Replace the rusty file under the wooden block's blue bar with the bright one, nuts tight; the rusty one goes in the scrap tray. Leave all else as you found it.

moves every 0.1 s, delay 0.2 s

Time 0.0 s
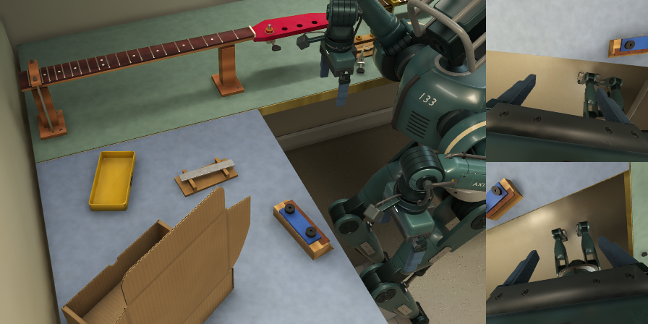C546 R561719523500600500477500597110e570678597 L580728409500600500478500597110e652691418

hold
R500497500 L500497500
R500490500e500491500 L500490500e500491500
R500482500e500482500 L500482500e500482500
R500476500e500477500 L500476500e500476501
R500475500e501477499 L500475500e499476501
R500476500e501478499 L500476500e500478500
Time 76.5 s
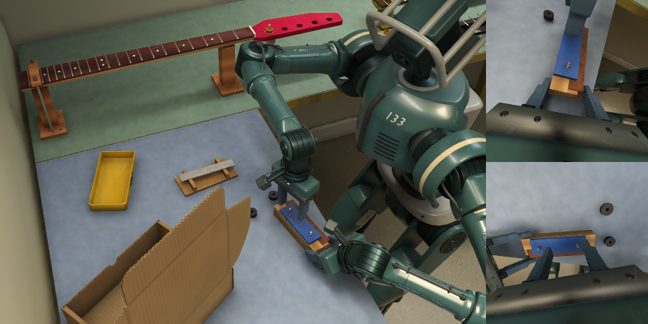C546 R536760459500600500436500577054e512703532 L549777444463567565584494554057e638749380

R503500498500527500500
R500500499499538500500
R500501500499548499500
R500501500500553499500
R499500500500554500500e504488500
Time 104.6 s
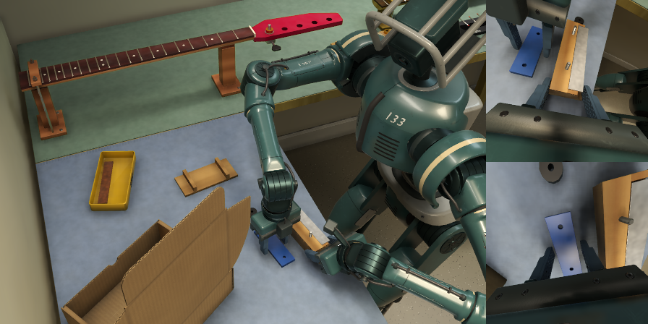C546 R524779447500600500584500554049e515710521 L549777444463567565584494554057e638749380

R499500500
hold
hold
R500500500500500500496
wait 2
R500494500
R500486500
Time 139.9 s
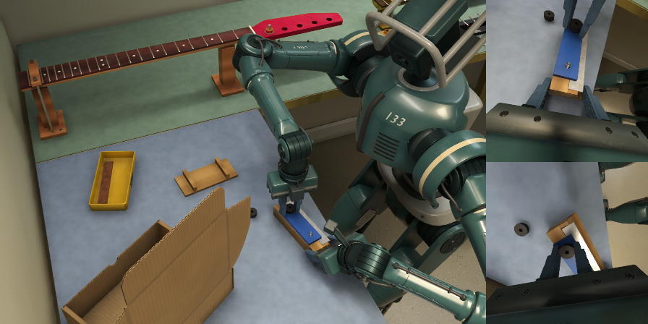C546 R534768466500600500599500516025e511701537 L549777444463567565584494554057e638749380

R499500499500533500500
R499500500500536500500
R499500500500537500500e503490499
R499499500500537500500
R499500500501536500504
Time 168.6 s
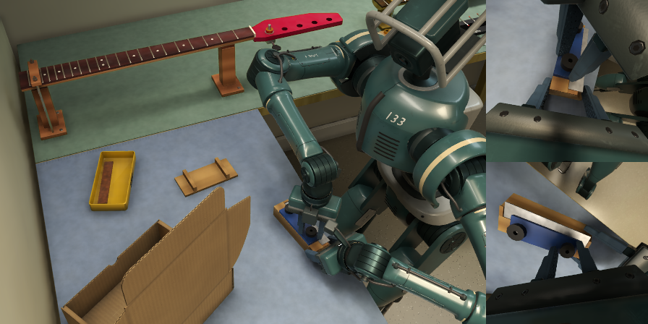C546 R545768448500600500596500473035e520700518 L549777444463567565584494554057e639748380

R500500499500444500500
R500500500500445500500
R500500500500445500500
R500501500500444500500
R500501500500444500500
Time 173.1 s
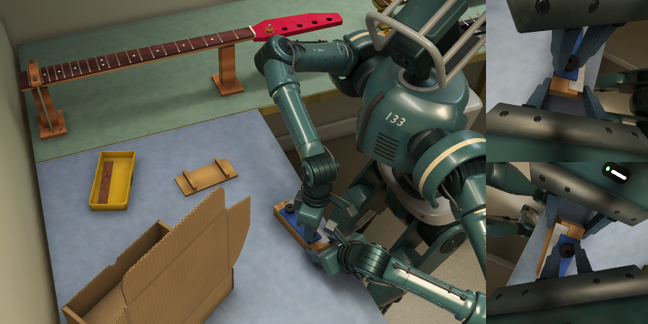C546 R545768448500600500452500412025e525690517 L549777444463567565584494554057e639748380

R500499499500517500500
R500499499500506500500
R500499499500501500500
hold
R499499499500498500510 L500503500499501501490
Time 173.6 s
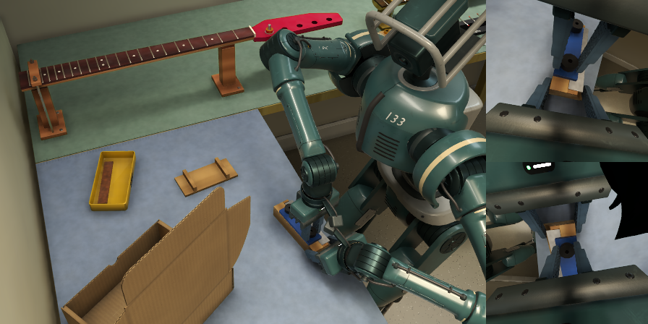C546 R545768448500600500421500439025e528686516 L549777444463567565584494554057e639748380

R499499500500489500500
R499499500500478500500
R500501500501464500500 L501506501498500500490
R500501499500453500500
R500501500500448500500
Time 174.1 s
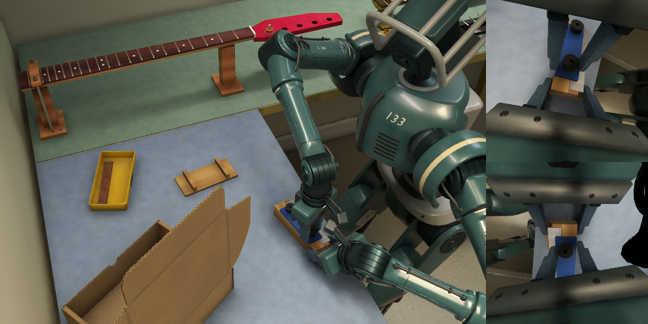C546 R545768448500600500431500427035e527687517 L549776444463566565584494554055e639748380

R500500500500447500500
R500500500500448500500
R499500500500448500500
R500500500500448500500
R500501500500448500500
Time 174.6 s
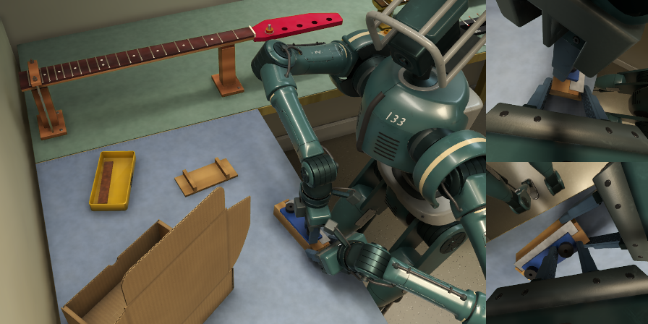C546 R545768448500600500523500403035e523693517 L549776444463566565584494554055e638748380

R500500500500447500500
R499500500500448500500
R500501500500448500500 L500506501498501501500
R500501500499447500500
R500500500500447500500
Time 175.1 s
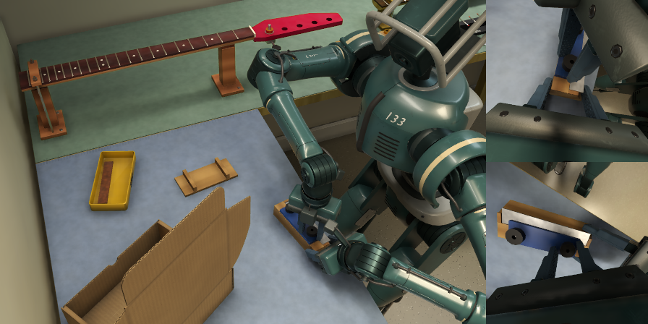C546 R545768448500600500593500462035e520699518 L549776444463566565584493554055e638748380

R500500499500448500500
R500500499500448500500
R499501500500449500500
R499500500500458500500
R500500500500471499483 L500506500
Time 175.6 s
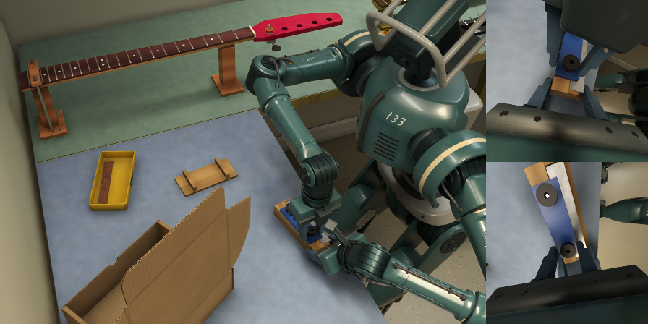C546 R545768448500600500585500553035e518704518 L549776444463566565584494554055e638748380

R500500500500495500500
R500501500500518500500
R498500498500538500500
R498500498500551500500e503490499
R498500498500558500493
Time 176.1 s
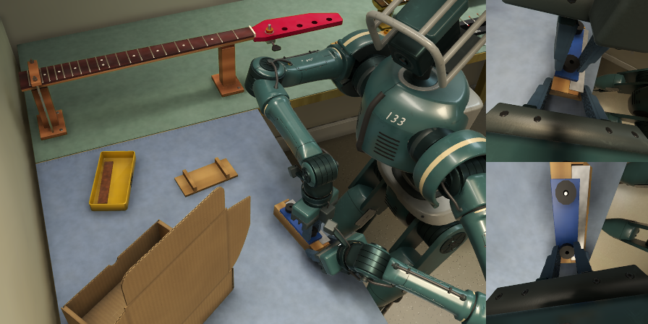C546 R546768448500600500576500566024e518706518 L549776444464566565584493554055e638748380

R498500498500557501500
R498500498500548500504
R498500498500538501500
R498500498500536500500
R498500499500538500500
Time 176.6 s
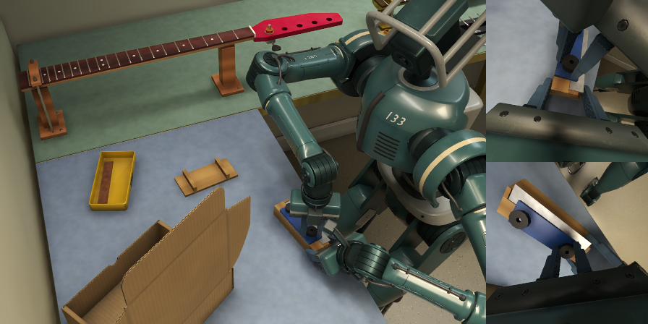C546 R546768448501600500599499483025e519701518 L549776444464566566584493553055e638749380

R498500500500539500500
R499500500500538500500
R499500500500537500500
R500500500500534500500
R500500500500523500500
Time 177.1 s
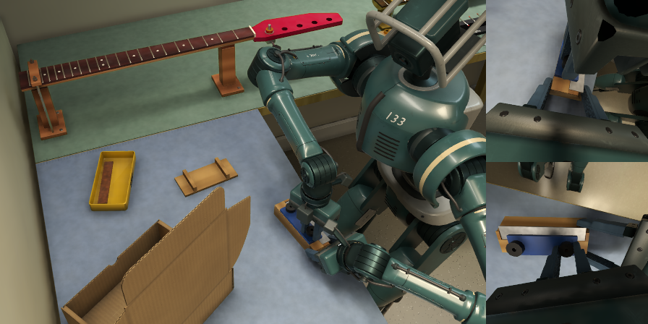C546 R545768448500600500568500427024e520698518 L549776444464566566585494553055e638749380

hold
hold
hold
R500500499500512500500
R500500499500523500500e504493499
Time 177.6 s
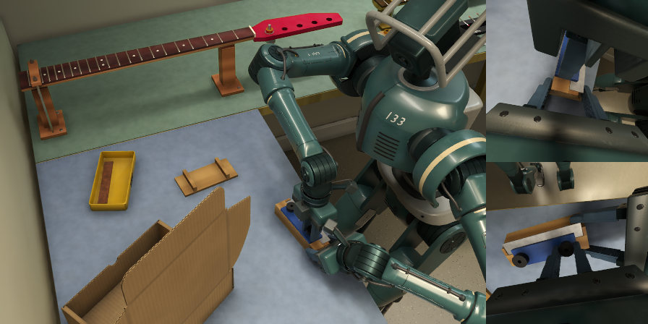C546 R545768448500600500548500412024e521696518 L549776444464566566585494552055e638749380

R501500499500528499500
R501500498500527499500
R501500498500517500500
hold
hold
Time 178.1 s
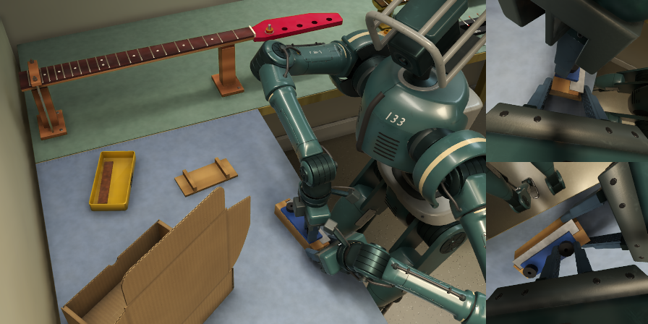C546 R545768448500600500513500401025e522694518 L549776444464566566584493553055e638749380

R501500498500515500500
R501500498500528500500
R501500498500522500500
hold
hold
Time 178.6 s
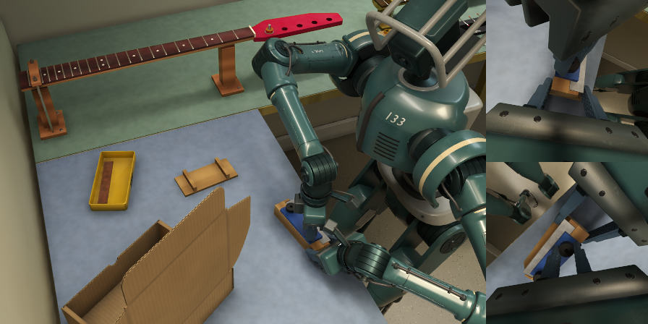C546 R545768449500600500487500401024e523692517 L549776444464566565584493554055e638748380

hold
R500500497500512499500
R500500497500523499500
R500500497499528500500
R500500497499526500500
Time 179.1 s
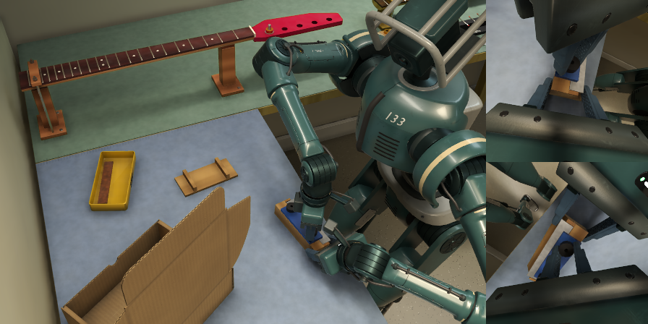C546 R545768449500600501480501402024e523692517 L549776444464566566585493553055e638749380

R500500497500518500500
R499500497500509500500
hold
hold
R499499497500510500500
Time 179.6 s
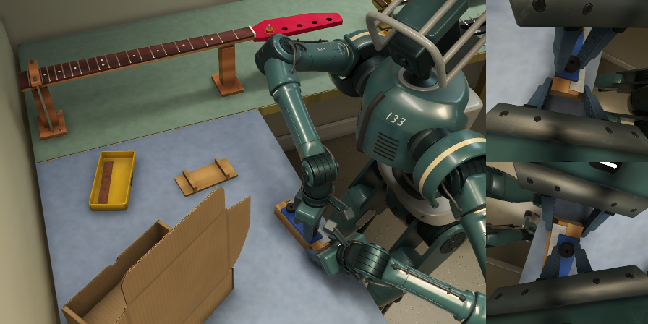C546 R546768449500600500448500414025e525689517 L549776444464566566584493553054e638749380

R499499497500519500500
R498499497500523500500
R498499497499521500500
R498499497499514500500
hold
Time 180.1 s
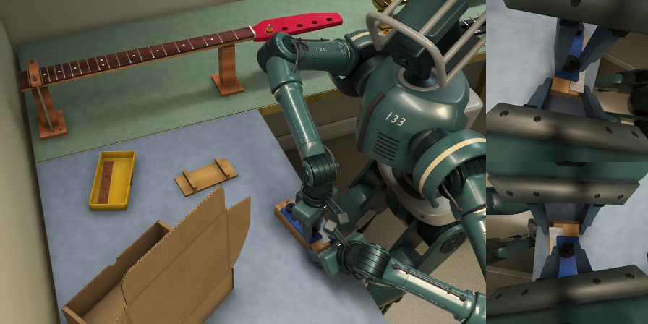C546 R546768448500600501429501429025e526688517 L549776444464566566584493554054e638749380

R498499498
hold
R498499498500500500518 L500506501497501502523
hold
hold
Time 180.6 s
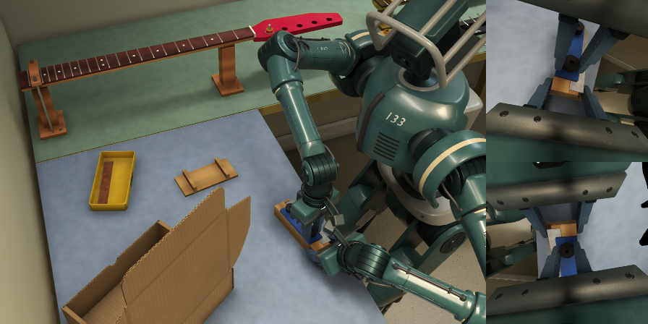C546 R546768448500600500423500436026e526687517 L549776444464566565584493554054e638749380

hold
hold
hold
R500500500500500500527 L501499499500500500512
R500494500 L503495495
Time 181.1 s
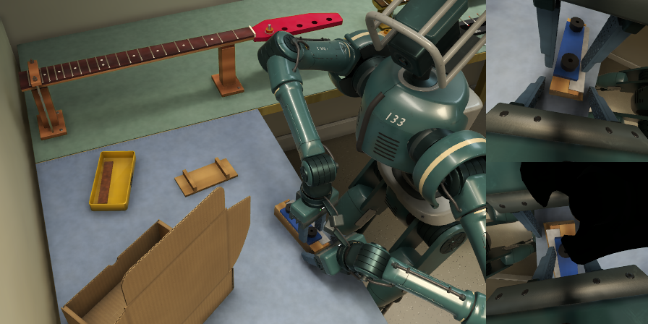C546 R545768448501600500423500436042e527687516 L549777444463567564584495553077e638749380

R500486500 L506490490
R500479500 L509484485
R500475500 L511479483e517464495
R500470500 L511473483e517480500
R499463500 L511465483e513503505
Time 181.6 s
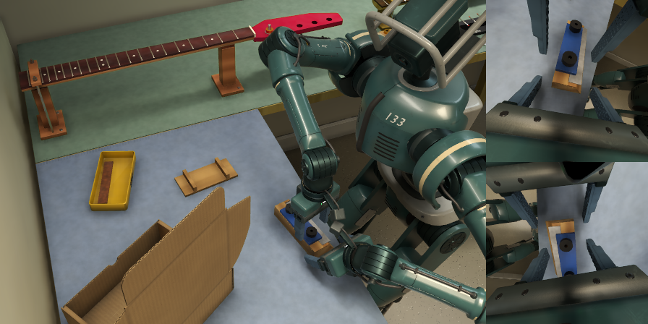C546 R545761448501600500423500436069e527685518 L552772439463567564584495554089e642741378

R500461500 L510462484e507513506
R500469500 L507469488e504504502
R500481500 L504479494e500499500
R500491500 L501490498e499499499
hold
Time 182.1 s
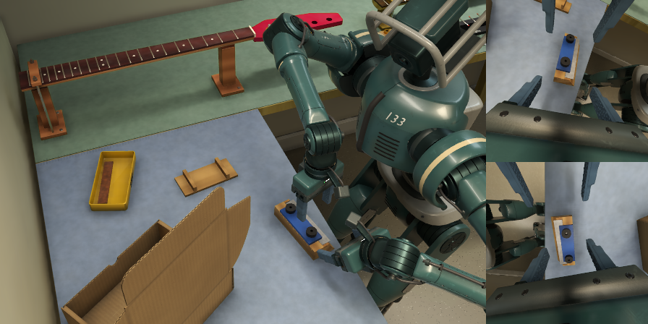C546 R545744448500600500423500436069e529678521 L557756431463567564584495554089e648738379

hold
hold
hold
hold
hold
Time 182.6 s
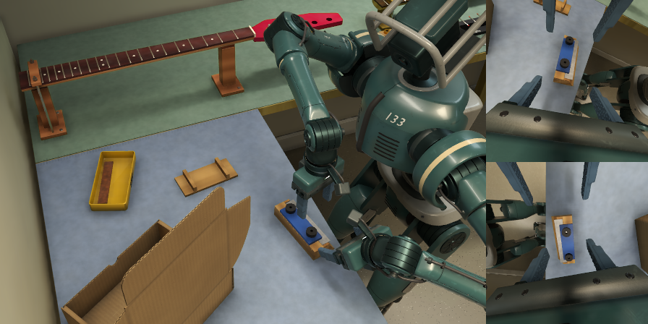C546 R545743448500600500423500436069e530677521 L557754431463567564584495554089e647738379

hold
hold
hold
hold
hold
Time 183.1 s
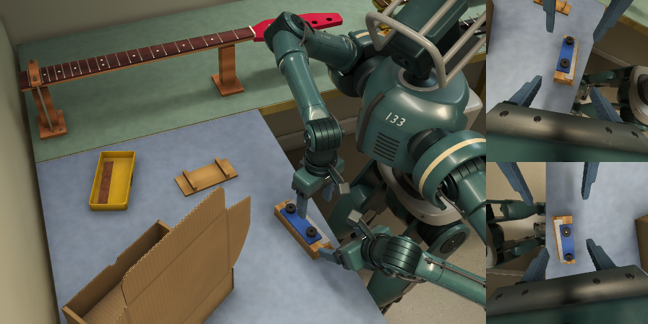C546 R545743448500600500423500436069e530677521 L557754431463567564584495554089e647738379

done
